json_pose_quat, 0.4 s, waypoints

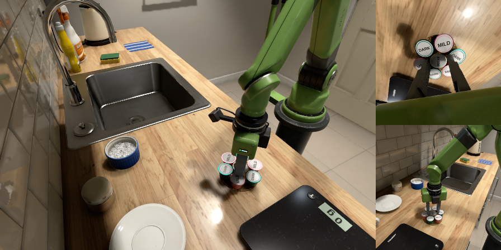R 328 97 36, 0 0 -100, -73 -69 0, 39. Camera 591 347 457, -33 -69 -64, -89 45 -2
{"arm": {"position": [0.328, 0.097, 0.036], "rotation": [0.000, 0.918, -0.397, 0.000], "gripper": 0.039}}

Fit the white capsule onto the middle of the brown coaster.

{"arm": {"position": [0.325, 0.096, 0.078], "rotation": [-0.002, 0.918, -0.397, 0.000], "gripper": 0.079}}
